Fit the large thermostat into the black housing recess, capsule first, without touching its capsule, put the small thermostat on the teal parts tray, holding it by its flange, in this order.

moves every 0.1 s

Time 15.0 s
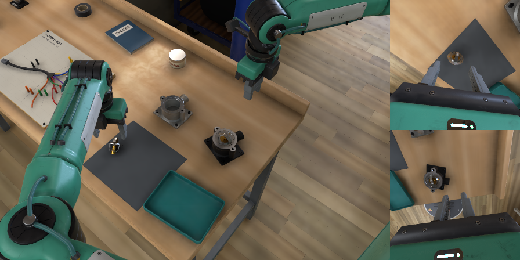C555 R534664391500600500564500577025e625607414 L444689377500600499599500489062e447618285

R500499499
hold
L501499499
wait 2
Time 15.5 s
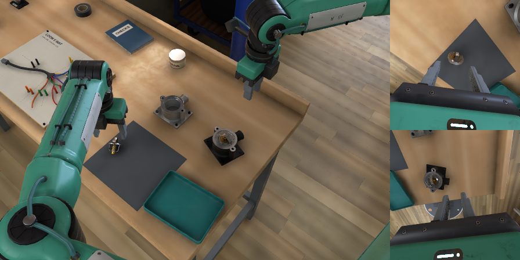C555 R534664391500600500564500577025e625607414 L444689378500600500599500489062e447618285

R500499498 L501498498
hold
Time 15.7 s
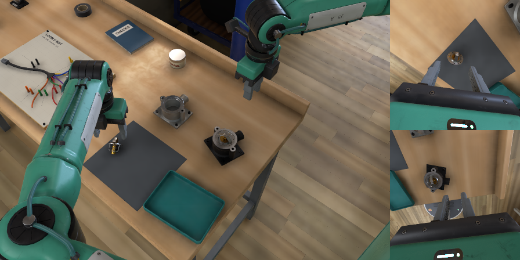C555 R534664391500600500564500577025e624607414 L444689377500600500599500489062e446618285

hold
R500499499
hold
L501501499500501500500
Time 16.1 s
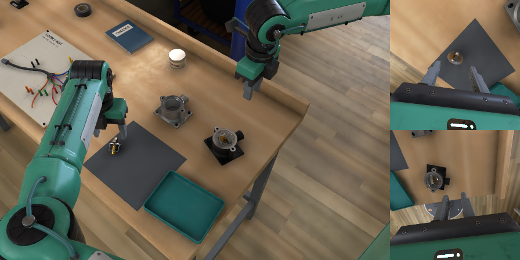C555 R534664391500600500564500577025e624607414 L444688377500600500599500489062e446618284

L501505500500503500500
L501511501501504500500
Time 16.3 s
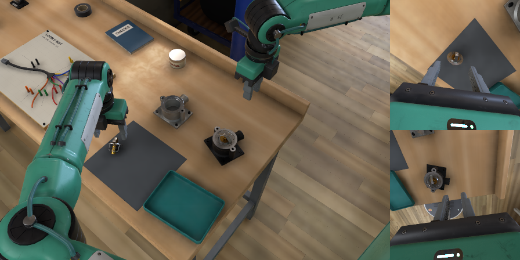C555 R534664391500600500563500577025e624607414 L444690377500600500599500488062e447619285

L501518502501506500500
L501522501500505500500
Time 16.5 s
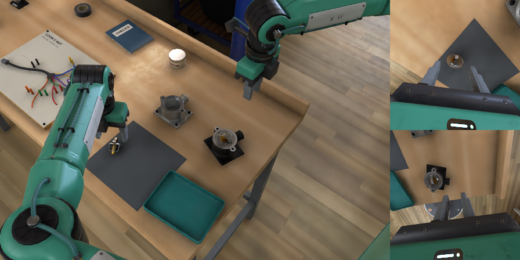C555 R534664391500600500563500577025e624607414 L444693378500600500599500484062e447621285

L501523500
L500519499500500500496
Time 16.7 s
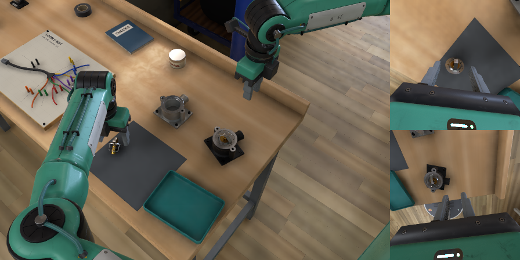C555 R534664391500600500564500577025e624607414 L444697378500600500598500482062e448624286

L500514498
L500508498
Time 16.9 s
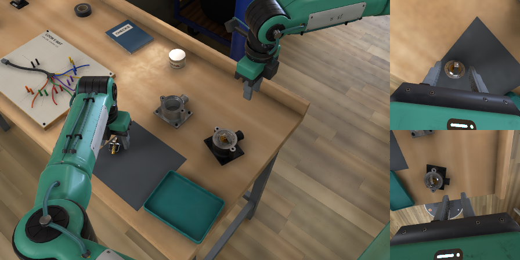C555 R534664391500600500564500577025e624607414 L444702378500600500598500482058e449626287

hold
hold
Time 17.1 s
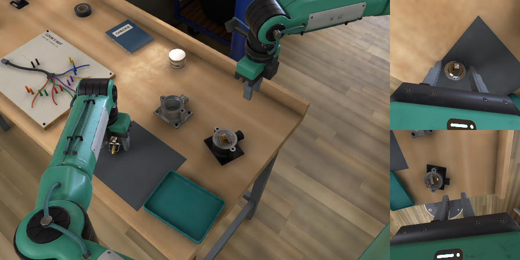C555 R534664391500600500564500577025e624607414 L444703378500600500598500482058e449626287

L501498499500500500460
L501499499500500500460
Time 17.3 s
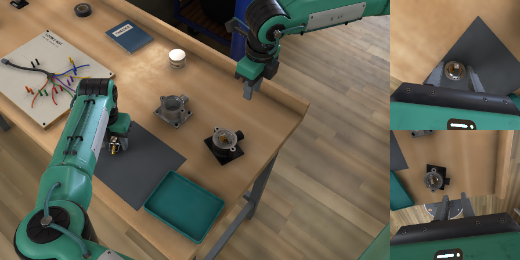C555 R534664391500600500564500577025e624607414 L444703378500600500598500482043e449626287

L500499499500500500490
L500499499500500500490
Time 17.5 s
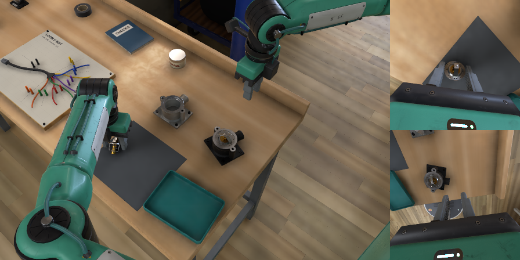C555 R534664391500600500564500577025e624607414 L444703378500600500598500482043e449626287

L501499499500500500490
L501499499
hold
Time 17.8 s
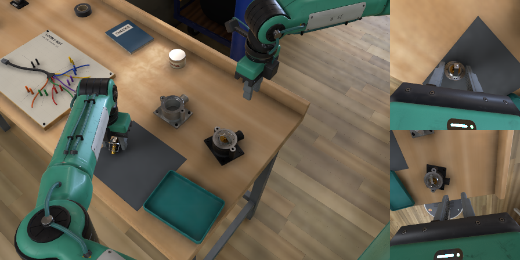C555 R534664391500600500564500577025e624607414 L444703378500600500598500482043e449626287

hold
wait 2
L501492499e501494501
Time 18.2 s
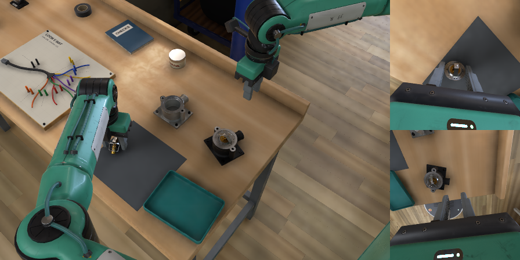C555 R534664391500600500564500577025e624607414 L444703378500600500598500482043e449626287

L501485498
L503474497
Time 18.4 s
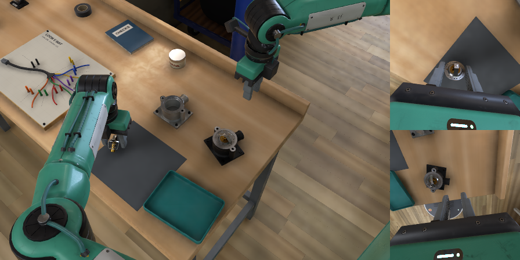C555 R534664391500600500564500577025e624607414 L445699378500600500598500482043e448624287

L507469493
L518475482
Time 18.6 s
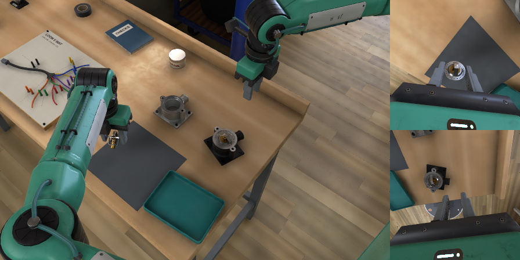C555 R534664391500600500563500577025e624607414 L446694377500600500598500482043e447621285

L530485472e486491476
L537494466500500500500e487493477
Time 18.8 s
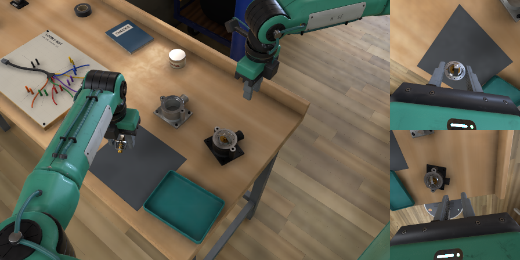C555 R534664391500600500564500577025e624607414 L454690370500600500598500482043e444619279

L539498465e489495479
L539500465e491499481
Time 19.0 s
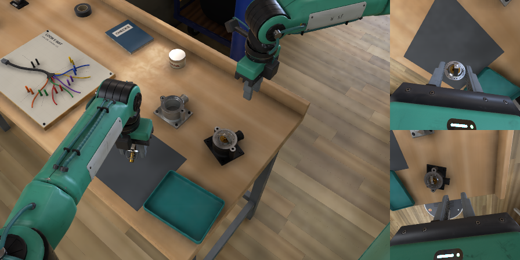C555 R534664391500600500564500577025e624607414 L462690363499600500598501482043e441617274

L538500465e492500482
L539499465e493501483
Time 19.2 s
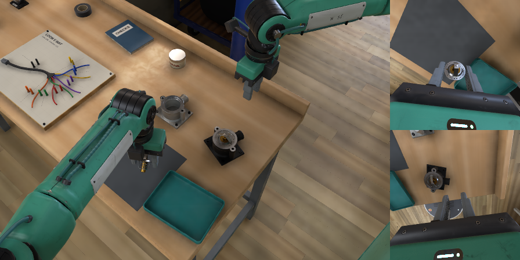C555 R534664391500600500564500577025e624607414 L470690355500600500598500482043e439617270

L540500465e495502487
L539500466e496499490
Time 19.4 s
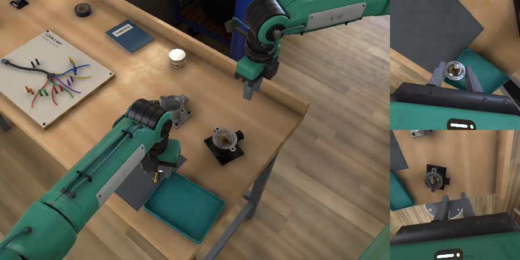C555 R534664391500600500563500577025e624607414 L477690350500600500598500482043e438617266

L538501466500500500500
L533505471
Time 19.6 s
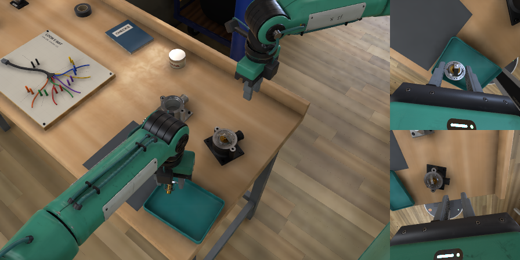C555 R534664391500600500564500577025e624608414 L486691341499600501598501482043e437616264

L526509477
L518510484
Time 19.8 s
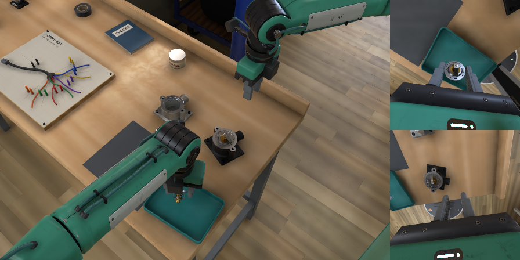C555 R534664391500600500564500577025e624608414 L491693337500600500598500482043e437618263

L511508490
L505504495
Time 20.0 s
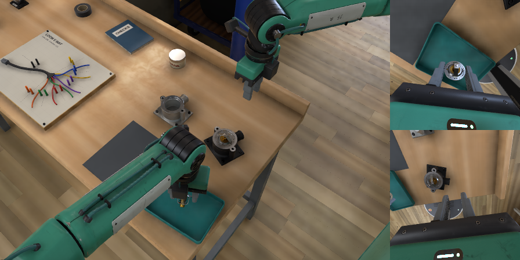C555 R534664391500600500563500577025e624608414 L493695335500600500598500482043e437619263

hold
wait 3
L500500499
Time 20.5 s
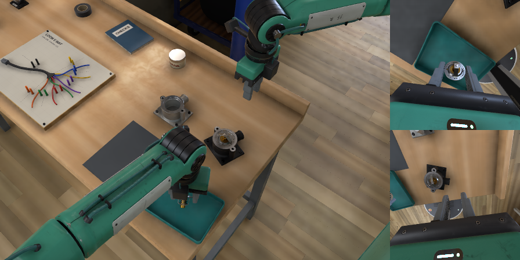C555 R534664391500600500563500577025e624608414 L493695335500600500598500482043e437620263

hold
hold
hold
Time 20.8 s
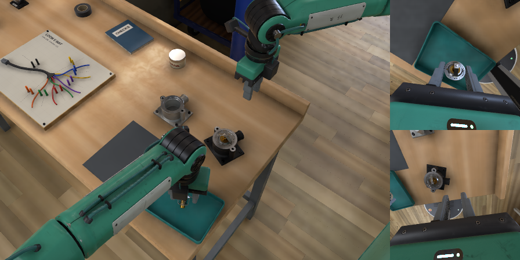C555 R534664391500600500564500577025e624608414 L493695335500600500598500482043e437620263

L500505499
L500511499
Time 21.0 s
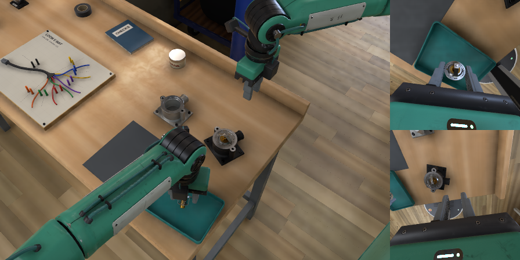C555 R534664391500600500564500577025e624608414 L493696335500600500598500482043e437620263

L500514499
L501514499
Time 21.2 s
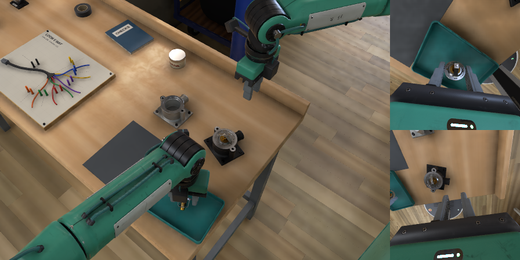C555 R534664391500600500564500577025e624608414 L493699335500600500598500482043e437622263

L501511499
L501507499
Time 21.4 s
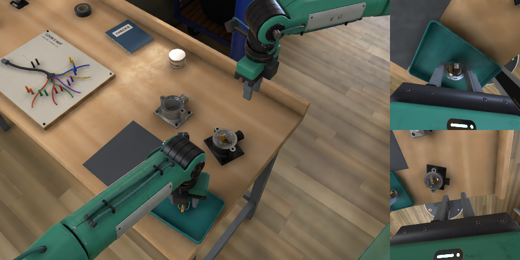C555 R534664391500600500564500577025e624608414 L493701335500600500598500482043e437624264

hold
L500501500
